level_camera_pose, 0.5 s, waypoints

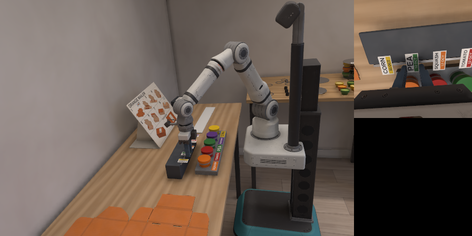R -30 646 1082, 0 100 0, 28 0 96, 28. Base. Camera 730, -5 39 92, 99 13 0
R493662521500600500528500596028 B500500500

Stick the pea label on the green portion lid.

R497658521500600500528500596024
